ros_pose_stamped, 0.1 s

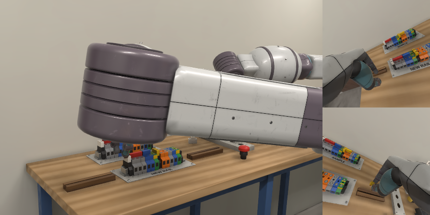R 797 136 128, 8 0 -100, 100 -5 8, 0, tips 22 43 153, 25 66 155, 9 56 79. L 666 490 120, 2 -1 -100, -95 -33 -2, 7, tips 21 -38 153, 24 -78 155, 9 -54 93. Camera -261 860 451, 86 -46 -20, -47 -88 2
right_pose: {position: {x: 0.7970, y: 0.1365, z: 0.1281}, orientation: {x: 0.724, y: 0.689, z: 0.027, w: 0.028}}
right_gripper: {position: 0.0000}
right_thumb: {thumb_x: 0.0223, thumb_y: 0.0432, thumb_z: 0.1530}
right_index: {index_x: 0.0250, index_y: 0.0664, index_z: 0.1553}
right_middle: {middle_x: 0.0090, middle_y: 0.0558, middle_z: 0.0788}
left_pose: {position: {x: 0.6661, y: 0.4895, z: 0.1195}, orientation: {x: -0.814, y: 0.580, z: -0.012, w: 0.002}}
left_gripper: {position: 0.0073}
left_thumb: {thumb_x: 0.0214, thumb_y: -0.0382, thumb_z: 0.1533}
left_index: {index_x: 0.0237, index_y: -0.0775, index_z: 0.1554}
left_middle: {middle_x: 0.0089, middle_y: -0.0544, middle_z: 0.0930}

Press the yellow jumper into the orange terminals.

right_pose: {position: {x: 0.7896, y: 0.1873, z: 0.1281}, orientation: {x: 0.723, y: 0.690, z: 0.029, w: 0.028}}
right_thumb: {thumb_x: 0.0255, thumb_y: 0.0602, thumb_z: 0.1478}
right_index: {index_x: 0.0280, index_y: 0.0489, index_z: 0.1481}
right_middle: {middle_x: 0.0090, middle_y: 0.0558, middle_z: 0.0789}
left_pose: {position: {x: 0.6500, y: 0.5156, z: 0.1245}, orientation: {x: -0.814, y: 0.581, z: -0.004, w: -0.004}}
left_gripper: {position: 0.0074}
left_thumb: {thumb_x: 0.0216, thumb_y: -0.0383, thumb_z: 0.1533}
left_index: {index_x: 0.0237, index_y: -0.0774, index_z: 0.1554}
left_middle: {middle_x: 0.0089, middle_y: -0.0544, middle_z: 0.0932}
